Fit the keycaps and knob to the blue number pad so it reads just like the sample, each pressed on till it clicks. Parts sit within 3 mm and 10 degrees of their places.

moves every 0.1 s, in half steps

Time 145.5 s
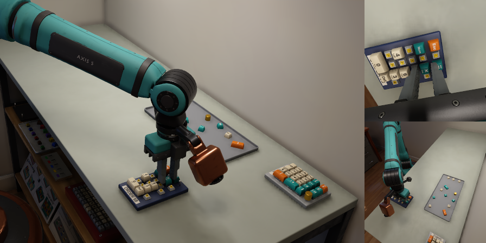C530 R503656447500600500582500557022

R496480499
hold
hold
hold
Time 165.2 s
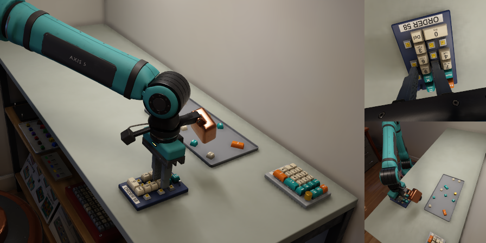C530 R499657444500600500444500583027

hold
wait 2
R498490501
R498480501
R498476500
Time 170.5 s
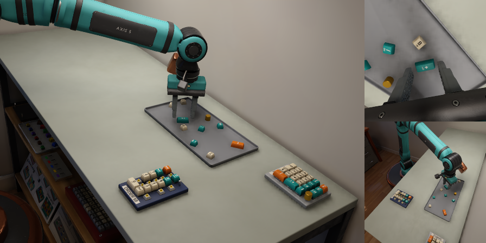C530 R513659527500600500400500494045

R498520500
R498512500
hold
R498500500500498498460
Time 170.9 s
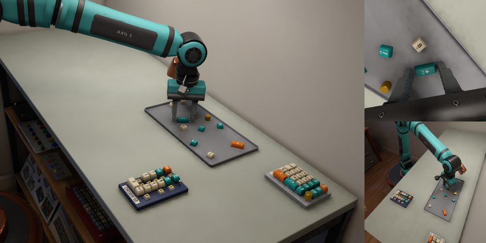C530 R513662527500600500400500494045

R498498501500498498460
R496496501500500500463
R498498501500500500500
R498494500
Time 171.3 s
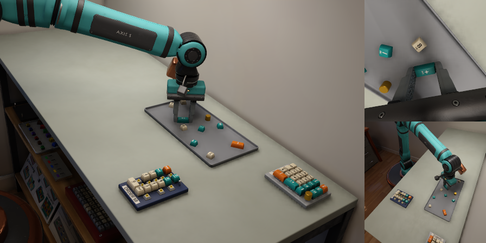C530 R513662527500600500400500494036

R498482500
R497466497500502500500
R495448486500514500500
R493438468500528500500
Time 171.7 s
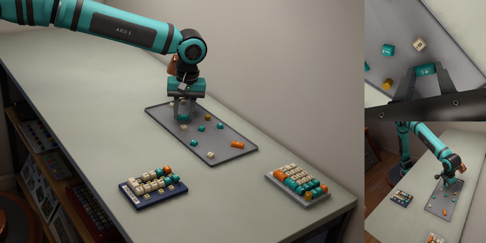C530 R513659527500600500400500495036

R489438442500550500500
R484446418500568500500
R481458397498586500500
R478470382498598500500
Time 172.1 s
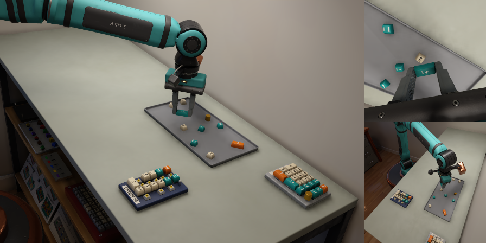C530 R511650516500600501404500527036

R478482374498606500500
R477492369498610500500
R475496369498612500500
R475496369498612500500
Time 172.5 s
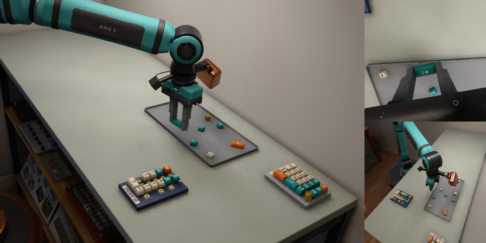C530 R508648496500600500435499576036

R475496369498612500500
R476496367498610500500
R478498367498610500500
R476498367498610500500
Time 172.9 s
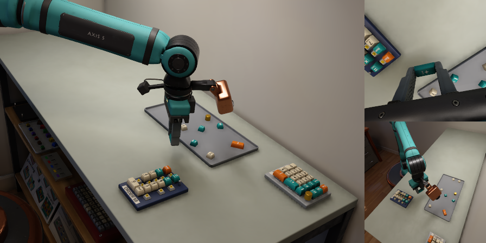C530 R505648475500600501490499600036

R477500369498612500500
R477500369498610500500
R477502378498604500500
R479504388498594500500
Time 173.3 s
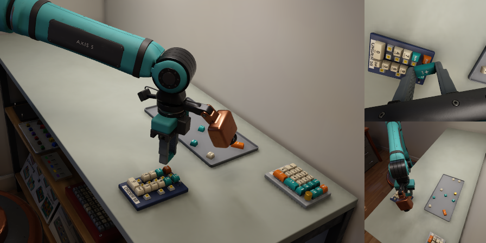C530 R502648455500600501548499588036

R483508406498578500500
R487510425498562500500
R490512446500544500500
R492514465500530500500
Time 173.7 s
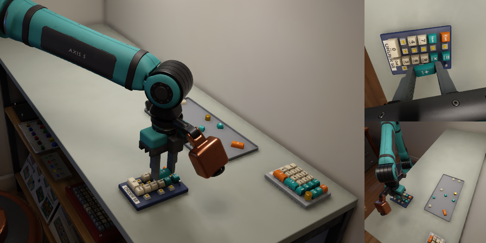C530 R500650441500600500578500563036

R494510480500518500500
hold
hold
hold
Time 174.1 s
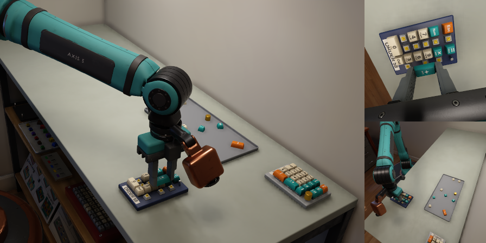C530 R499652439500600500583500556036

hold
R498506500
R498516500
R498524500
R498524500
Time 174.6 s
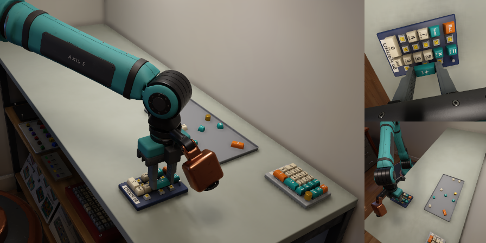C530 R499654438500600500582500557036

R498518501
R498512501
hold
hold
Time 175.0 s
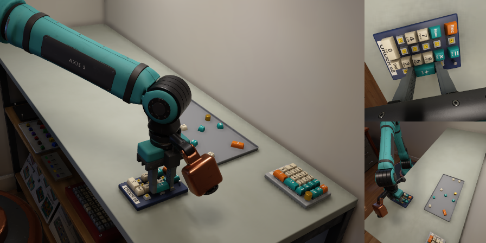C530 R499657439500600500582500557036

hold
hold
R498496500500500500510
R498496500500500500504
hold
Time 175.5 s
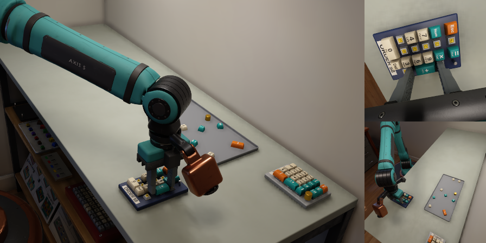C530 R500657438500600500582500557040

hold
R498492501
R498482501
R498476501
hold
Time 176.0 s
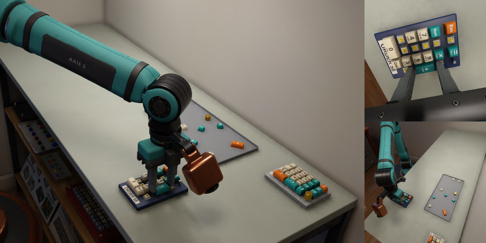C530 R500655438500600500582500557040

hold
R498494501
R498496501500500500460
hold
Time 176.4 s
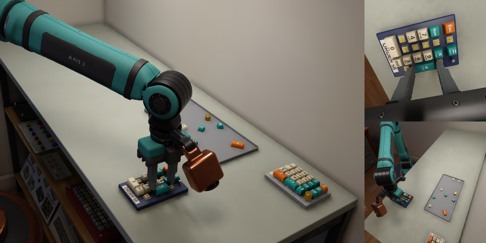C530 R500654439500600500582500557032

hold
hold
R498500501
R498510501
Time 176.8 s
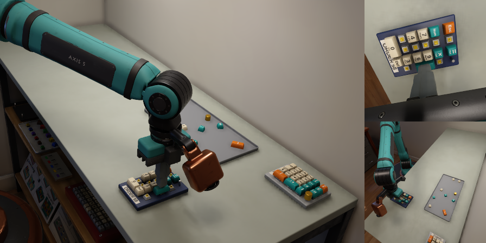C530 R500654439500600500582500557000

R498522501
R498530500
R498532500
R498526500
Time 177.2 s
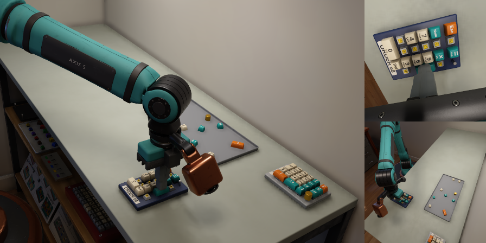C530 R500657439501600500582499557000

hold
R498524500
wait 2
R498496500
R499472504
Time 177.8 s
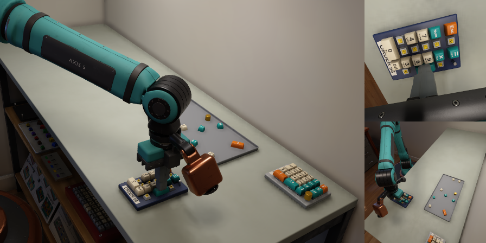C530 R500657439500600500582500557000

R504458519500496500500
R511450542498490500500
R522458573498482500500
R532468600500476500526
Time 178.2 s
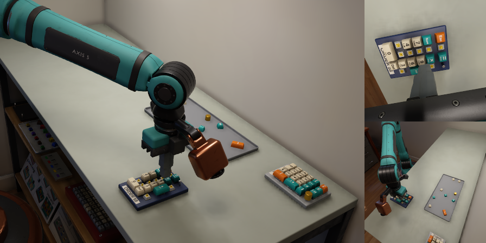C530 R502651445500600500579500561000

R545478625500468500500
R553484644500464500500
R556490655500462500500
R557496659502462499500
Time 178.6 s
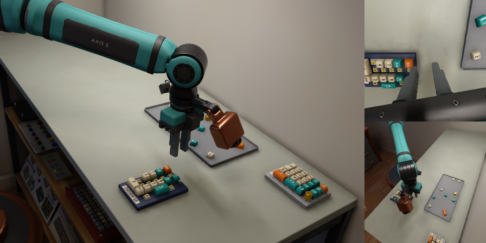C530 R510648467500600499566501575026

R553502652502464499500
R548510638502466499500
R539518616502472500500
R532526592502478500500
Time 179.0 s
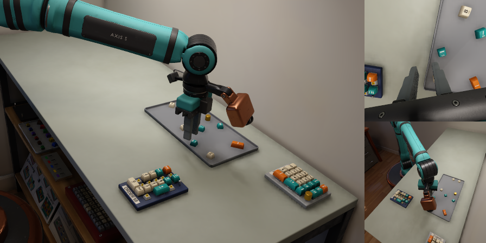C530 R518650489500600500552501586026

R521536567500484500500
R514540546500488498500
R506530526
R503516513
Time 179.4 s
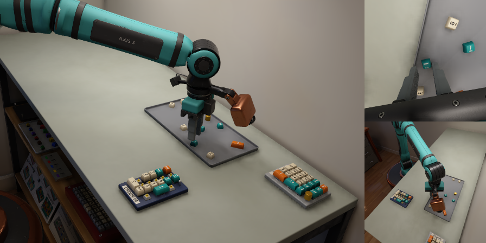C530 R520656496500600499546500589026

hold
hold
hold
R498508500
R498518500
